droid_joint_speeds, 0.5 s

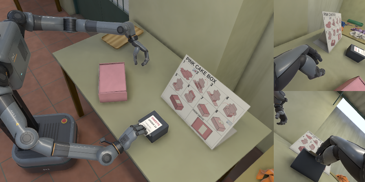R joints 26 52 -36 56 11 42 49, 717 -378 82, 73 44 -53, 45 27 85, 0, tips 16 41 123, 24 56 124, 6 56 125, -13 54 121. L joints 64 29 -38 55 84 -58 31, 756 53 131, -23 -68 -70, -97 15 18, 26, tips 17 -26 124, 25 -68 124, 6 -68 124, -14 -68 121. Torso joints 580. Base. Camera 637 -958 1107, 6 63 -77, 99 -10 0

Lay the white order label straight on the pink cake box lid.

[-0.01, 0.14, 0.06, 0.22, -0.02, -0.15, 0.11, 1.00, 0.000, 0.000, 0.000, 0.000, -0.003, -0.001, 0.000, -0.002, -0.001, 0.000, 0.000, 0.000, 0.00, 0.00, 0.00, 0.01, 0.00, 0.00, 0.00, 0.73, 0.000, 0.000, 0.000, 0.000, 0.000, 0.000, 0.000, 0.000, 0.000, 0.000, 0.000, 0.000, 0.000, 0.000, 0.000, 0.000]
